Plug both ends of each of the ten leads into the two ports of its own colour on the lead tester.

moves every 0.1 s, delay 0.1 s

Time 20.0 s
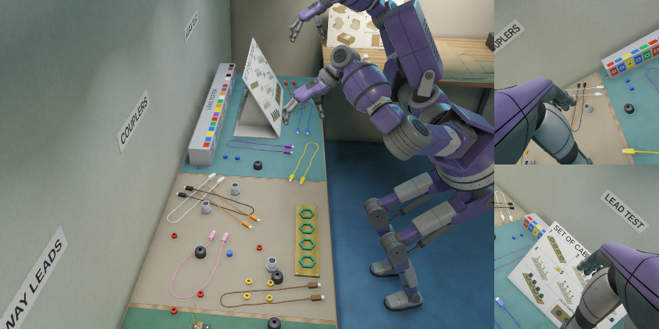C537 R558651654500600500401500489096t515488623i521606624m504606625r487607622e641639685 L543671539500600500599500511096t515512623i521394624m504394625r487393622e604655484

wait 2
Li501500500r500511501
Li502500500m501500500r500542494
Li502500500m502500500r502564467
Lr503552448
Lr503525455
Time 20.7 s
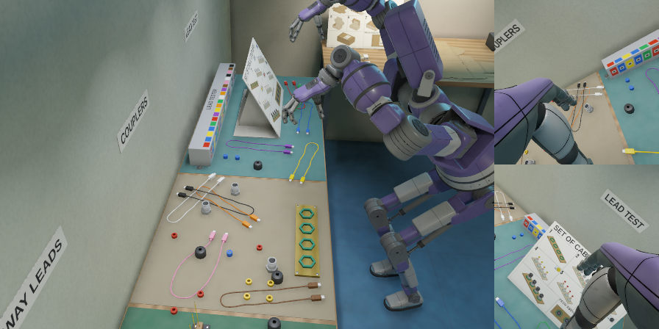C537 R558651654500600500401500489096t515488623i521606624m504606625r487607622e641639685 L543671539500600500599500511096t515512623i523395624m505394625r488449604e604655484

Li501500500r501504475
hold
Lr500499496
hold
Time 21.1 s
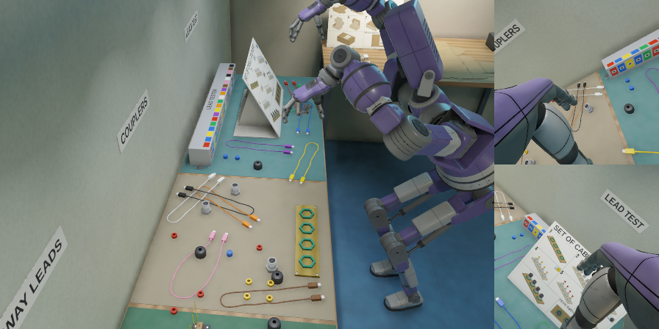C537 R558651654500600500401500489096t515488623i521606624m504606625r487607622e641639685 L543671539500600500599500511096t515512623i524395624m506394625r490460567e604655484

Ri501500500r500489501
Ri502500500m501500500r500458494
Rm502500500r502436467
Rm502500500r503448447
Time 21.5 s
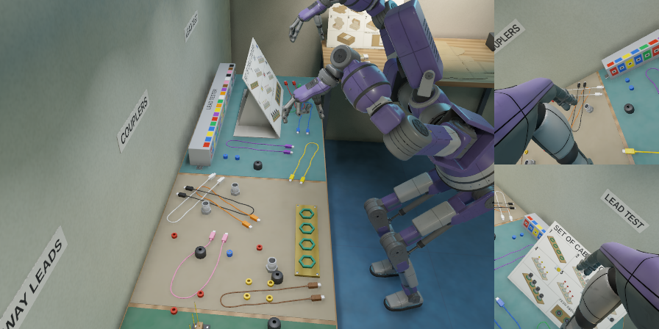C537 R558651654500600500401500489096t515488623i523605624m505606625r488564615e641639685 L543671539500600500599500511096t515512623i524395624m506394625r490459566e604655484

Ri501500500r502476456
Rr501496478
Rr500499493
Rr500500495
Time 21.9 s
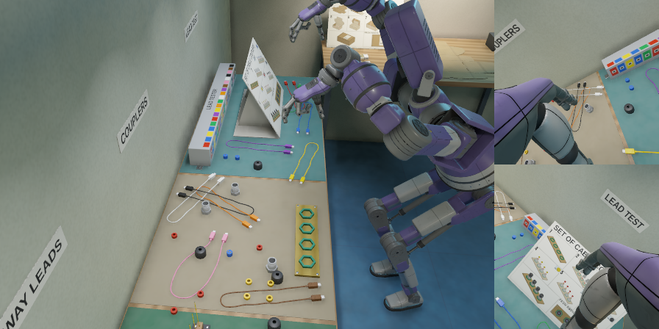C537 R558651654500600500401500489096t515488623i524605624m506606625r490539570e641639685 L543671539500600500599500511096t515512623i524395624m506394625r490459566e604655484

R500498500 L500498500
R501493500e501494500 L501493500e495502502
R501487500e502488500 L501486500e493501504
R501480500e502481500 L501480500e493496506
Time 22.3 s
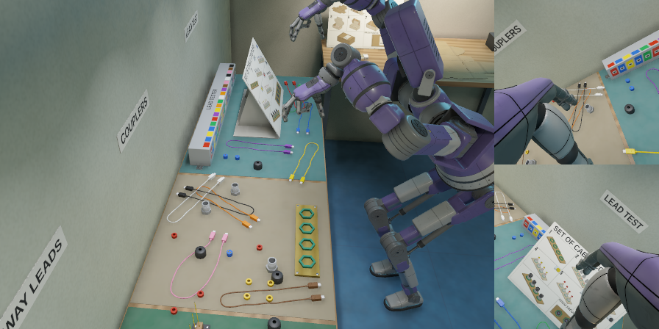C537 R558648654500600500401500489096t515488623i524605624m506606625r490540566e641637685 L543668539500600500599500511096t515512623i524395624m506394625r490459566e603655485

R501476500e502477499 L501476500e495491507
R501471500500500501500e502474497 L500471500500500501500e496486508
R500475500e501476497 L500475500e497486507
R500478500e501478498 L500478500e498485506
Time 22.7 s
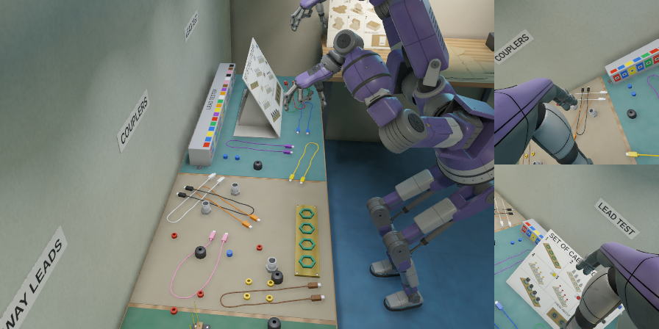C537 R558637654499600500401499489096t515488623i524605624m506606625r490540566e642627684 L543657539499600500599501511096t515512623i524395624m506394625r490459566e601650488

R499480500e501479498 L500480500e499486505
R500480500e501479498 L500480501e499485505
R500480500e501480499 L500480501e499485505
R500480500e501479499 L500480500e499485505
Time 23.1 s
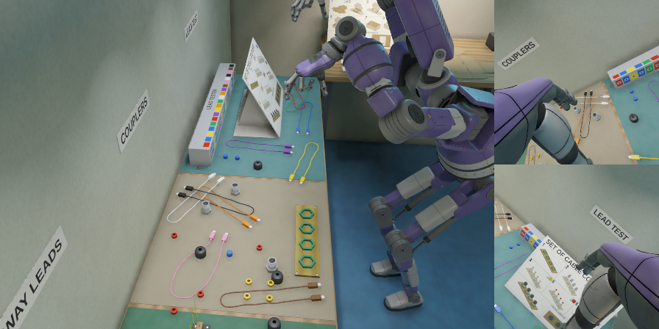C537 R558629654499600500401499489096t515488623i524605624m506606625r490540566e642618683 L543649539499600500599501511096t515512623i524395624m506394625r490459566e601644490

R500479500e501478499 L500479499e499484505
R500478500e501478499 L500478500e499483505
R500478500e501478499 L500478500e500483505
R500477500e501477498 L500478500e500483505
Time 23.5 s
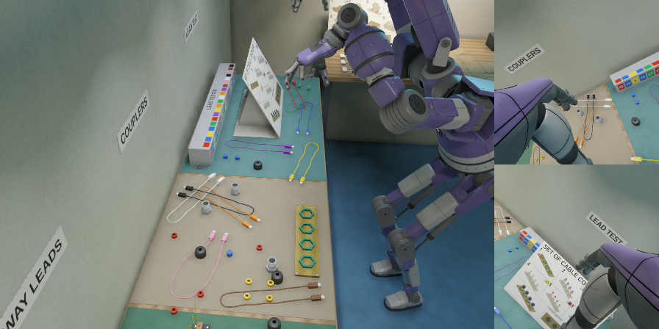C537 R558620654499600500401499489096t515488623i524605624m506606625r490540566e642609682 L543640539499600500599501511096t515512623i524395624m506394625r490459566e601637491

R500479500e501478499 L500479500e500484505
R500479500e501478499 L499480500e499484506
R499480501e501477499 L499480500e499484506
R499481500e501477499 L499481500e500486506
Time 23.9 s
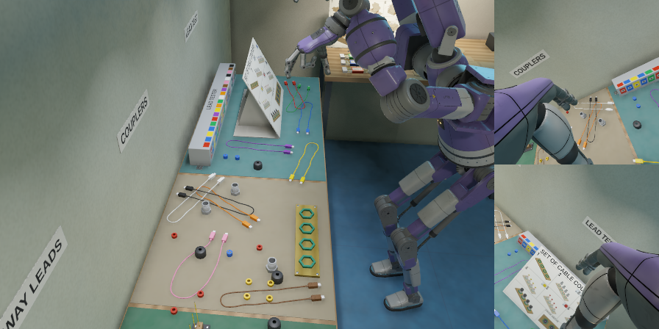C537 R558611654499600500401499489096t515488623i524605624m506606625r490540566e643600682 L543631539499600500599501511096t515512623i524395624m506394625r490459566e601631494

R499486500e501479501 L500486500e500489505
R499492500500500499500e500486502 L499493500500500499500e499496505
R498498500 L499499500e498501504
Le498503503
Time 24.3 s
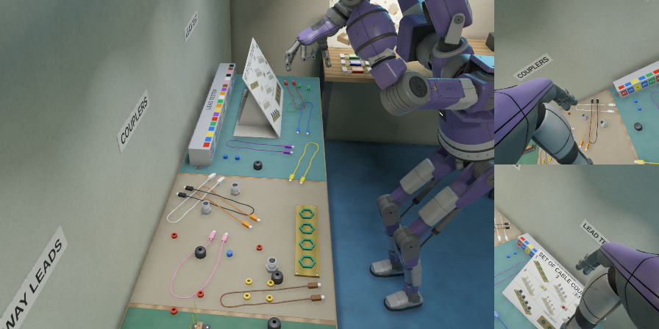C537 R558607654500600500401500489096t515488623i524605624m506606625r490540566e643593682 L543628539500600500599500511096t515512623i524395624m506394625r490459566e600629495

R500500500
hold
hold
hold
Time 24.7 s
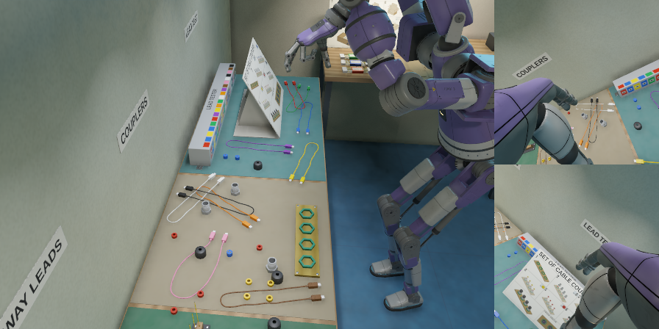C537 R558607654500600500401500489096t515488623i524605624m506606625r490540566e643593682 L543628539500600500599500511096t515512623i524395624m506394625r490459566e600629496

R500502502
R502506506500499500500
R503513512500498499500e499516511
R505519517500498498500e498524516
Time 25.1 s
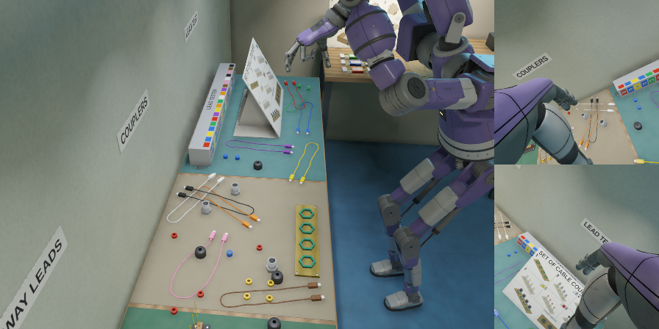C537 R558610657501600500401501488096t515488623i524605624m506606625r490540566e643596685 L543628539500600500599500511096t515512623i524395624m506394625r490459566e600629496

R505526522501498498500e499531519
R507531525501497499500e501537522
R509536527501497499500e502544523
R510538527500497499500e503549522 L500499500
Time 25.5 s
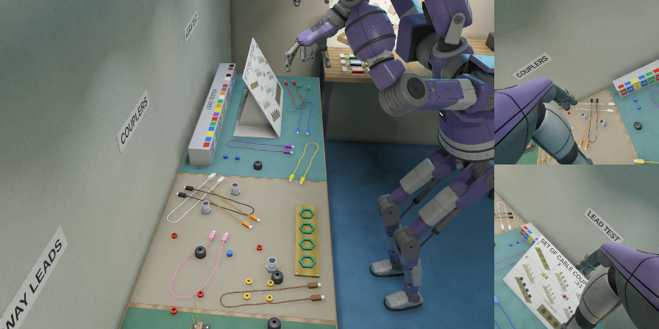C537 R561622667502600501401503484096t515488623i524605624m506606625r490540566e643612694 L543628539500600500599500511096t515512623i524395624m506394625r490459566e600629496

R511542527e503554519
R512544526500499500500e504557515
R513546525
R513544523501500501500
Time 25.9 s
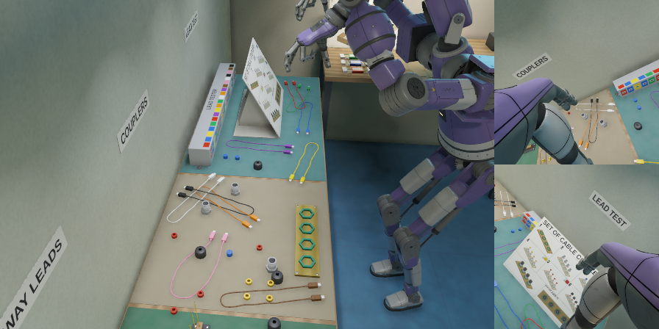C537 R566641677502600501402502483096t515488623i524605624m506606625r490540566e645636700 L543628539500600500599500511096t515512623i524395624m506394625r490459566e600629496

R514542520500501501500e509555502
R514540516500502501500e511551498
R514538514500503500500e509548494
R512531511500504500500
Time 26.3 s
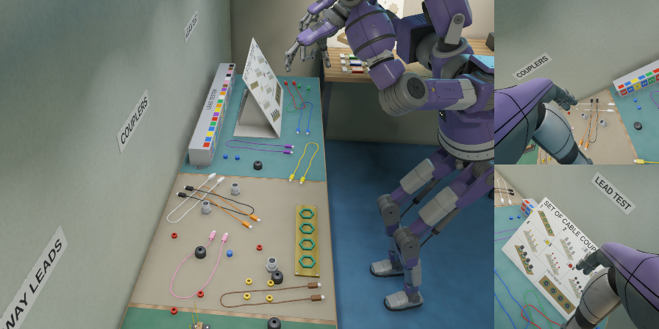C537 R572657685500600500401500485096t515488623i524605624m506606625r490540566e649658700 L543627539500600500599500511096t515512623i524395624m506394625r490459566e600629496

R511527508500503500500
R510521506500503500500
R507514504e503519494
R504508502
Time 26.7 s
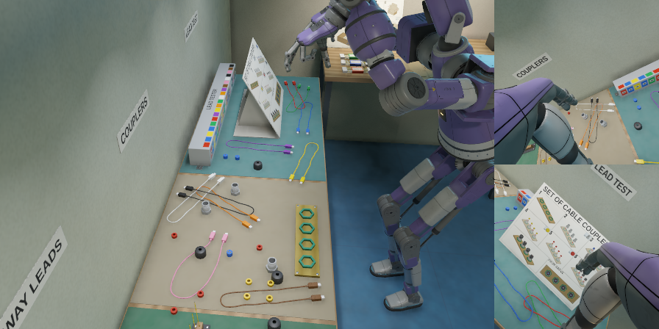C537 R576667688500600500401500489096t515488623i524605624m506606625r490540566e652670696 L543628539500600500599500511096t515512623i524395624m506394625r490459566e600629496

hold
hold
hold
R499504491500501500500t500504501i500493501m500496500 L506503502500504500500t500496501i500507501m500504500e502500495
R498508481t500509501i500488501m500491500 L513507505500508500500t500491501i500513501m500509500e507499486
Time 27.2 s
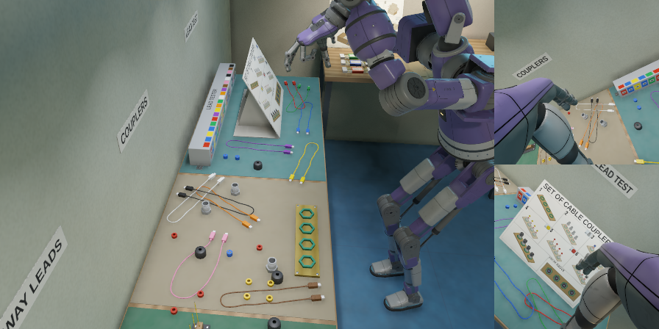C537 R576667687500600500401500489096t515488623i524605624m506606625r490540566e651671696 L543628539500600500599500510096t515512623i524395624m506394625r490459566e600629495

R497515465500502500500t500511501i500486501m500488500 L524514508500516500500t500489501i500514501m500512500e513501475
R496519453500503500500t500513500i500488500m500488500 L533518512500522500500t500487500i500512500m500512500e519502467
R496523446t500512500i500489500m500488500 L538522513500525500500t500488500i500511500m500512500e521502467
R496523445499502500500t500513500i500489500m500488500 L538521513501525500500t500487500i500511500m500512500e518507473
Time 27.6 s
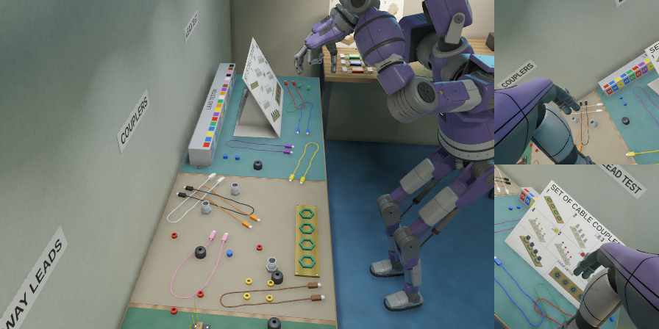C537 R575674672501600501400501493074t515502624i524588626m506593625r490540566e651673695 L554634543500600499599500486074t515498624i524412626m506407625r490459566e607630484

R496524444499503500500t500514500i500489500m500488500 L530517511501520499500t500486500i500511500m500512500e512509482
R495523445t500512500i500488500m500488500 L520511508501514499500t500488500i500512500m500512500e505509492
R496518456500502501500t500510500i500488500m500488500 L509506504500507499500t500490500i500512500m500512500e503505495
R497514467t500509500i500492500m500488500 L503502501t500491500i500506500m500512500e501503498
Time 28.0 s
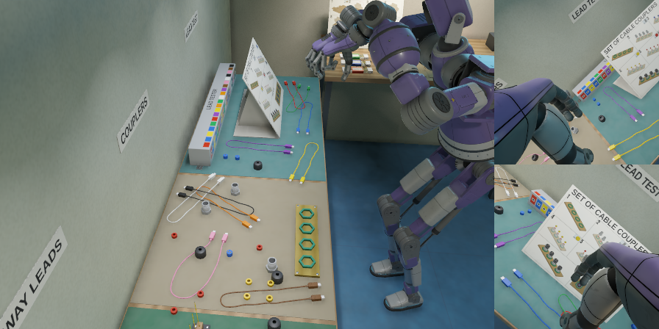C537 R573684650501600500400501496044t515517624i524574626m506578625r490540566e647665698 L565640547500600500592500462044t515483624i524426626m506423625r490459566e610633478

R497511473499501500500t500509500i500494500m500493500 Lt500491500i500506500m500505500
R497512474499502500500t500503500i500496500m500495500e480485499 Lt500497500m500505500
R497515468t500503500m500497500e469527485 Lt500497500m500504500
R496518458499502500500i500497499m500498499 Lt500498499i500502499m500502499
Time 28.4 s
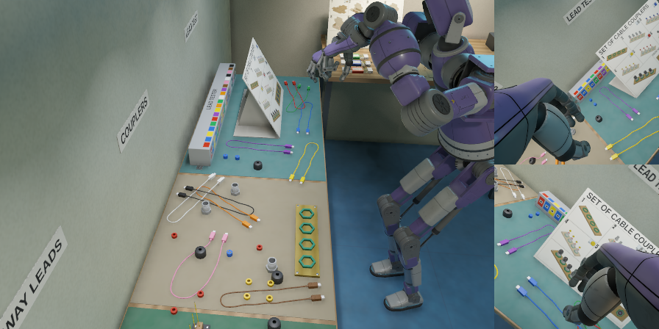C537 R572689638500600500400500499027t515525624i524566626m506568625r490540566e638661697 L565640547500600500592500461027t515475624i524433626m506431625r490459566e610633479

R495520450499502500500t501514497i499493498m500493498r500501498 Lt501484496i499508498m500507497r500500498
R495522446500502500500t500502500i500499500m500499500r500501500 Lt500498500i500501500m500501500r500501500
R496524444500502500500t501511497i499496499m500495499r500500498 Lt501489498i499506499m500506499r500500498
R496524445500503500500t499495501i501504501m500503501r500500501 Lt499506502i500496501m500497502r500500501
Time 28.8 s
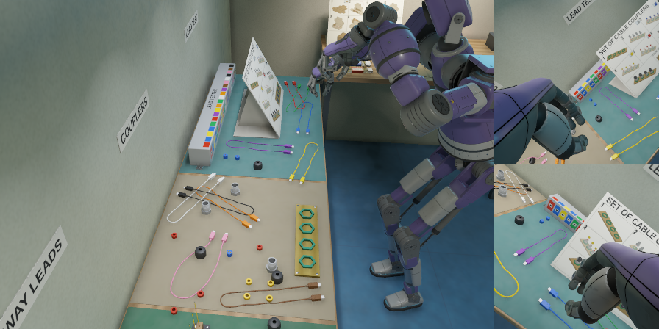C537 R570697618500600500400500501016t516532623i523562625m506564625r490541565e620682678 L565640547500600500592500461015t516467623i523438625m506436624r490460566e610633479

R497520452
R497515464500501500500r500500501
R498509480500501501500
R500504492
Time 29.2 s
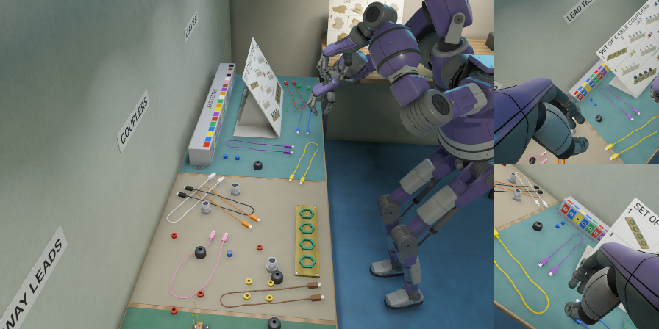C537 R569705600501600500400501504022t515529624i524565625m506566625r490541566e612690664 L565640547500600500592500461021t515471624i523435625m506434626r490460566e610633479

R500501499500500500500
R500500500
hold
B503498497
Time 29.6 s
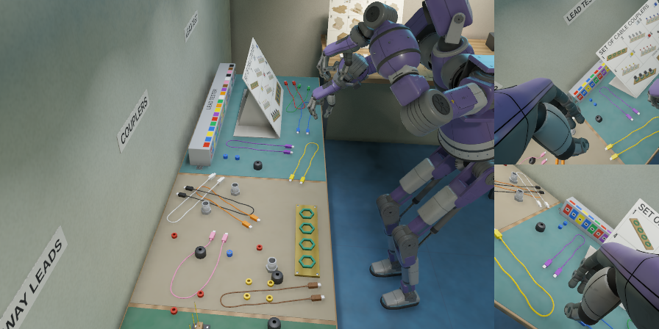C537 R569705599500600500400500505022t515528624i524565625m506566625r490541566e612691663 L565640547500600500592500461022t515472624i523435625m506434626r490460566e610633479

B511492489
B521483478
B532475467
B539469460
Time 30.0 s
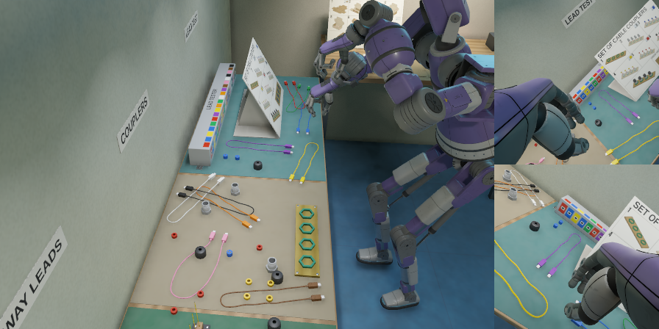C537 R564705607500600500400500509022t515528624i524565625m506566625r490541566e609691672 L558640555500600500591500458022t515472624i523435625m506434626r490460566e597633488

B543466456
B542467457
B537470461
B531476468
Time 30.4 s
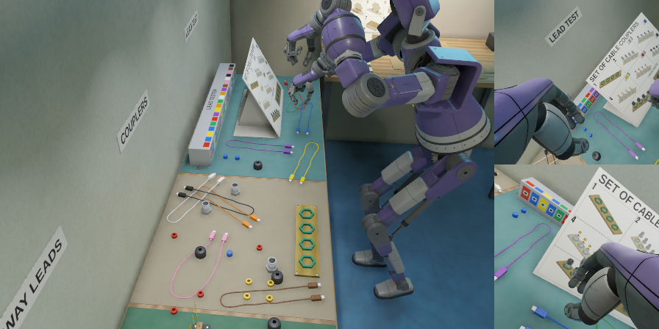C537 R550705634500600500402500521022t515528624i524565625m506566625r490541566e603691692 L537640583500600500585500447022t515472624i523435625m506434626r490460566e568633511

B520484479
B508494491
hold
hold
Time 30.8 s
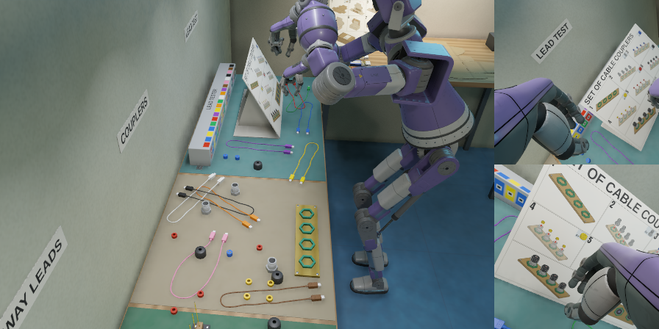C537 R545705646500600499403501526022t515528624i524565625m506566625r490541566e602691699 L530640596501600499582499443022t515472624i523435625m506434626r490460566e560633519

hold
hold
hold
hold
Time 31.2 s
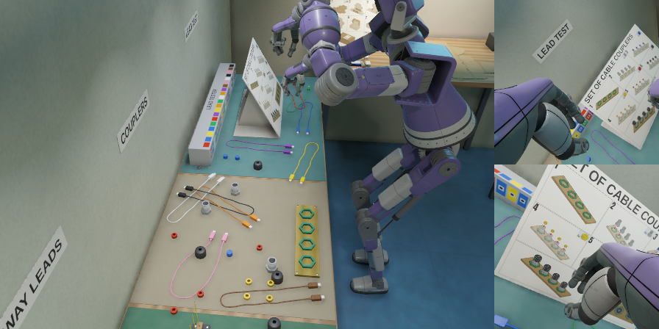C537 R545705645500600500403500526022t515528624i524565625m506566625r490541566e602691698 L531640595500600500582500443022t515472624i523435625m506434626r490460566e560633518

hold
R504504495500499500500
R509509488
R517516477500497500500
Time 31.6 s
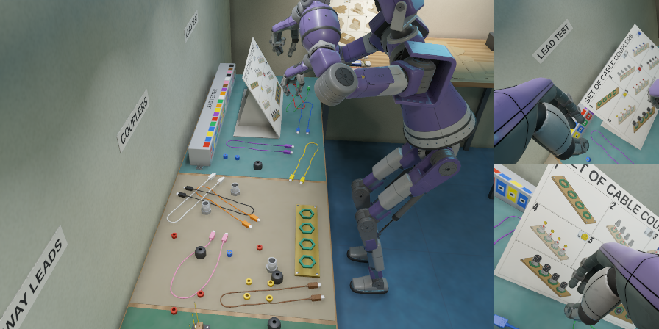C537 R547706644500600500403500525022t515528624i524565625m506566625r490541566e602692697 L531640595500600500582500443022t515472624i523435625m506434626r490460566e560633518

R523521468500496500500
R527526463500496500500
R527527463500496500500
R523529469500496500500
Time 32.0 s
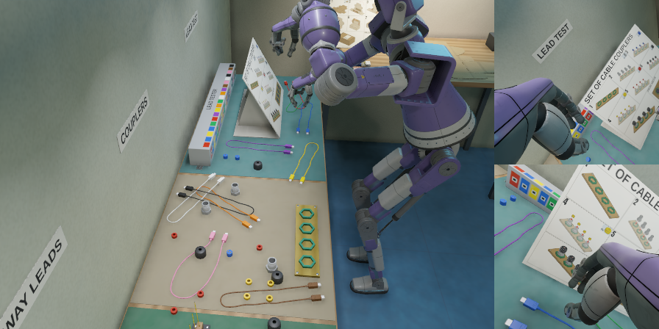C537 R556715631500600500402500520022t515528624i524565625m506566625r490541566e604700689 L531640595500600500582500443022t515472624i523435625m506434626r490460566e560633518

R516529478500497500500
R508524489e509506498
R503516496e506501503
R500507500e503500503
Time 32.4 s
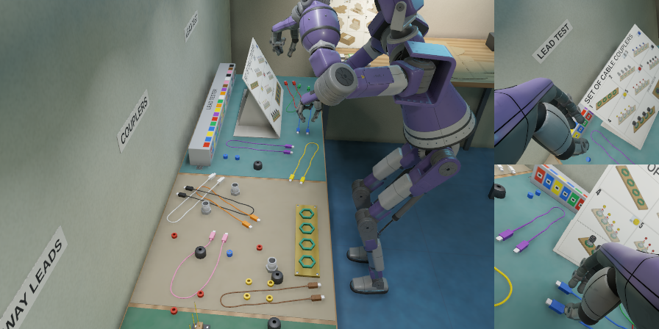C537 R561725623500600500401500517023t515528624i524565625m506566625r490541566e607703687 L531640595500600500582500443022t515472624i523435625m506434626r490460566e560633518

Re502501502
hold
R500500500
R500501500
R500504500
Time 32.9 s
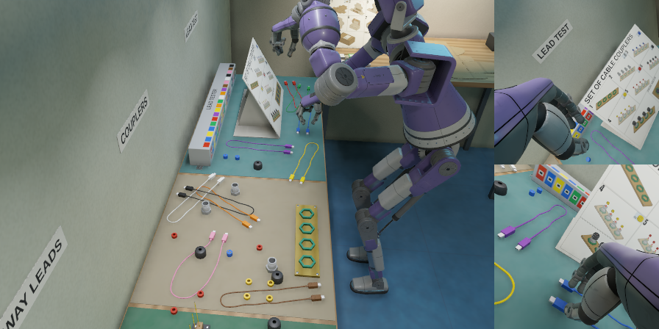C537 R561727623500600500401500517023t515528624i524565625m506566625r490541566e608703687 L531640595500600500582500443022t515472624i523435625m506434626r490460566e560633518

R500507500
R501513501
R501517501
R500517501
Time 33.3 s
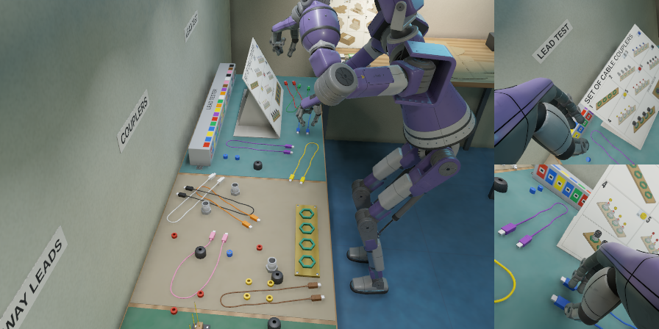C537 R562731623500600500401500517023t515528624i524565625m506566625r490541566e610704688 L531640595500600500582500443022t515472624i523435625m506434626r490460566e560633518

R500513500
R500509500
R500506500
hold
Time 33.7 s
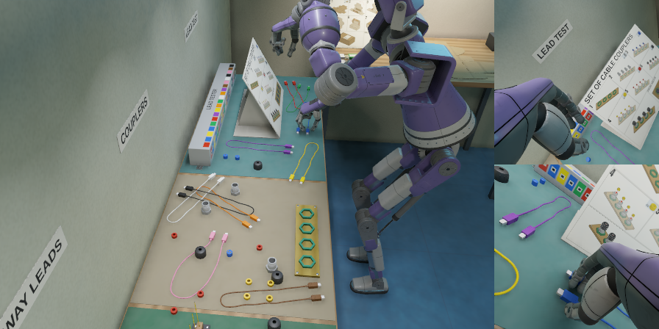C537 R562735623500600500401500517023t515528624i524565625m506566625r490541566e612705689 L531640595500600500582500443022t515472624i523435625m506434626r490460566e560633518

hold
hold
Rt500505500i500495500m500495500
hold
Ri500495500
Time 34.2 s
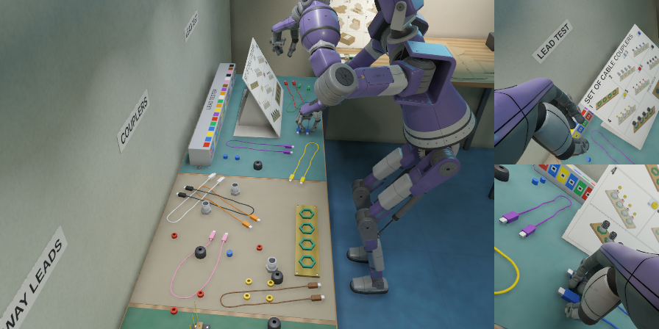C537 R562736623500600500401500517018t515530624i524563626m506564625r490541566e612705689 L531640595500600500582500443022t515472624i523435625m506434626r490460566e560633518

Rt500504500i500494500m500495500
Rt500503500i500495500m500495500
Rt500504500i500494500m500495500
Rt501503499i499498499m500499499
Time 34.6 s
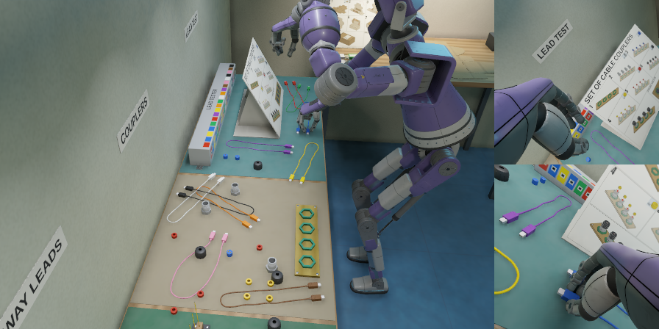C537 R561736623500600500401500517010t515533625i524558626m506559626r490541566e612705689 L531640595500600500582500443022t515472624i523435625m506434626r490460566e560633518

Rt501508497i498496498m500498498r500500498
Rt502514495i498494497m500495497r500500497
Rt502514495i499493497
R500498500m500494498r500500497 L501503501500503500500
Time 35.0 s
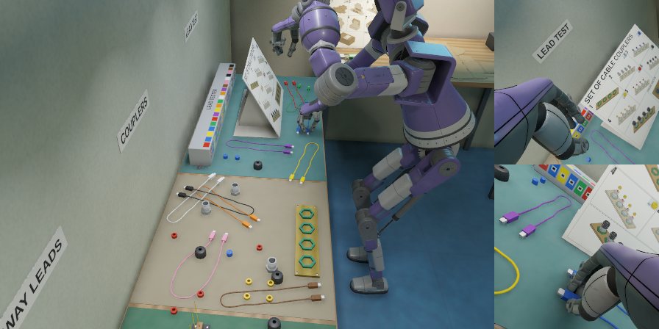C537 R562736623500600500401500517009t515534624i524558626m506558625r490541564e612705689 L531640595500600500582500443022t515472624i523435625m506434626r490460566e560633518

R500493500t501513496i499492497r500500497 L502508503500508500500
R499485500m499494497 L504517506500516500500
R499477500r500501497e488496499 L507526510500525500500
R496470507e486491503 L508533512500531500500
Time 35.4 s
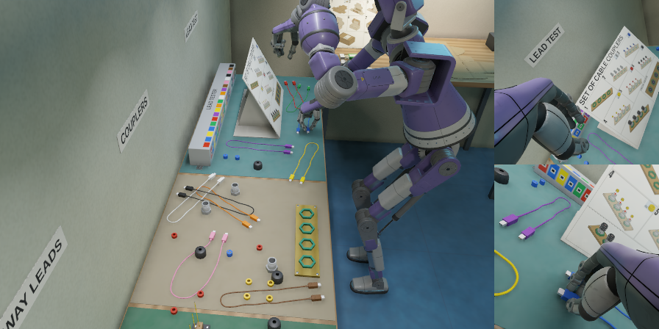C537 R562732623500600500401500517008t515534624i525557625m506558625r490541561e610704688 L532645596500600500572500431022t515472624i523435625m506434626r490460566e560639517

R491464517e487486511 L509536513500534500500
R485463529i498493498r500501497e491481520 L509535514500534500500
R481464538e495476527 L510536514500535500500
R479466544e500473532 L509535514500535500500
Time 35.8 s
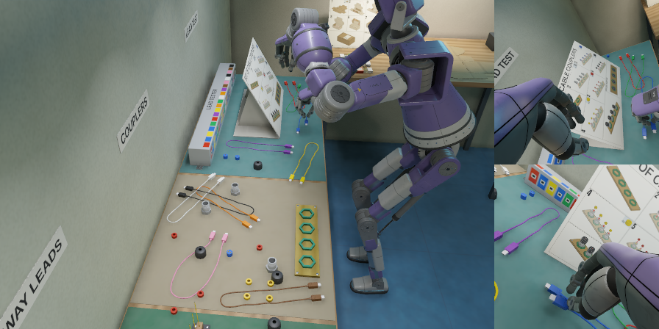C537 R557718632500600500401500517000t515543621i523552624m505554622r490542557e606696695 L536659602500600499532500405022t515472624i523435625m506434626r490460566e560650518

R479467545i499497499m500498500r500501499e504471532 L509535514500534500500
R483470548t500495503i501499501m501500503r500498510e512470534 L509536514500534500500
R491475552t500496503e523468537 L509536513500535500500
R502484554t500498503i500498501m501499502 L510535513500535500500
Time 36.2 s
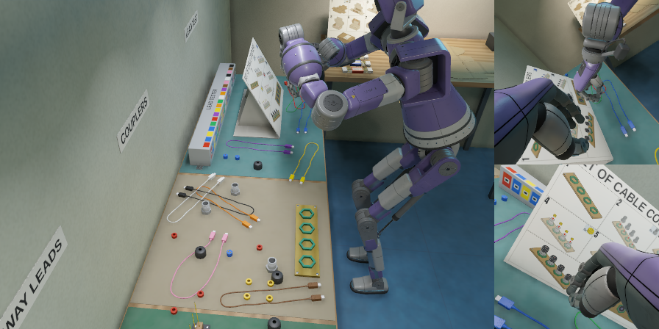C537 R550705651500600500401500517000t515541623i524552625m506553624r490541561e611684709 L539674607500600500484500401022t515472624i523435625m506434626r490460566e558659525

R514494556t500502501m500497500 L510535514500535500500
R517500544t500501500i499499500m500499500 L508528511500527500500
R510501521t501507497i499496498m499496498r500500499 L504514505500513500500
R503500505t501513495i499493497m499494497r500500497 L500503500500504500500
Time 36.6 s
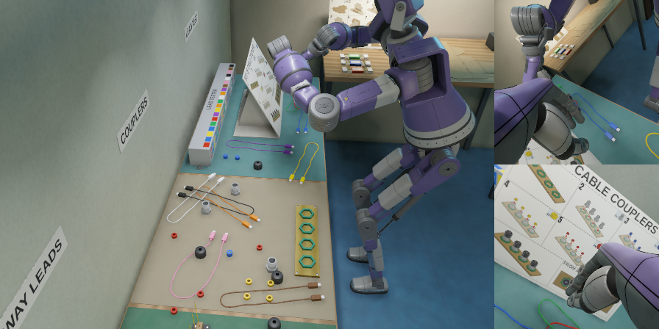C537 R555702670500600500401500517000t515540625i523551625m506552625r490540566e628670722 L543686612500600500444500417022t515472624i523435625m506434626r490460566e557665533

Rt502514495m499493497 L499500499
Rt501504499i500498500m500498500r500500497
Rt501502500r500500497
R496503495t500499500i499501500m501501500r500500499 L498503503500502500500
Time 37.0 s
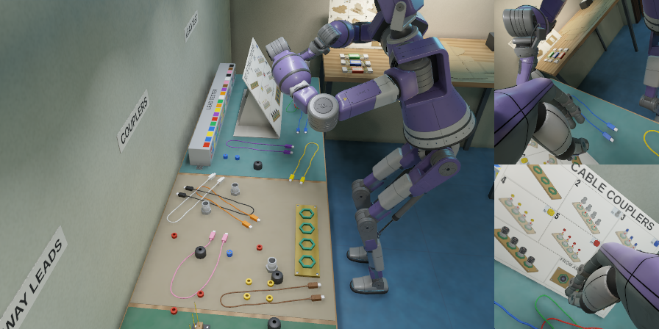C537 R555702671500600500401500517000t515543624i524550625m506550625r490540563e628670722 L543687612500600500443500418022t515472624i523435625m506434626r490460566e557665533

R490506488t500494500i500508500m501508500r500500502 L496508506500504500500
R485514474t500488500i501515501m500514500r500500504 L492517514500508500500
R483520458t500487500i500514500m500514500r500500504 L487526521500512500500
R492523448500499500500 L485532526500514500500
